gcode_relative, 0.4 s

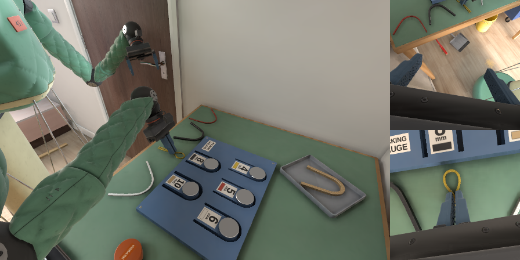R 528 -370 16, 28 -35 -89, -78 -63 0, 4. L 536 35 189, 4 -73 -68, -99 5 -12, 110. Camera 402 -900 500, 31 75 -59, 92 -39 -1

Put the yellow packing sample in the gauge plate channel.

T1 G91 G1 X0.9 Y-0.9 Z6.6 A0.0 B0.0 C0.0 S2.2
